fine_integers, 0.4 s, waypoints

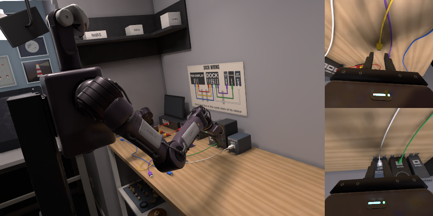R 664 -47 95, 52 -2 -85, 3 100 0, 21. L 494 379 61, 20 35 -91, -87 49 0, 31. Base. Camera -85 -836 554, 48 85 -22, 84 -52 -15
66416,-4695,9477,415,25946,-178,2077,49408,37936,6066,-13957,23859,2899,3078,0,0,0

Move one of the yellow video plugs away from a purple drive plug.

66432,-4674,9484,414,25944,-170,2077,49368,37959,1655,-14122,23903,2916,3078,4,-5,-2
